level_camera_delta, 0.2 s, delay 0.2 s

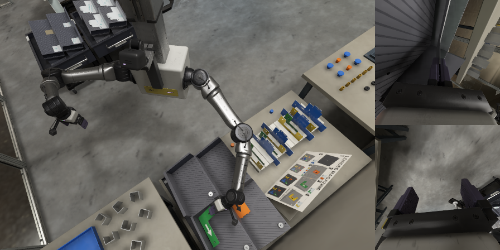R -664 935 497, 0 100 0, -98 0 20, 94. L 33 1241 86, -68 66 -33, -65 -75 -16, 1. Base. Camera 1385, -7 89 44, 100 8 0

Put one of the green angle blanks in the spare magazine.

R500500500 L497528500500500500499 B500500500
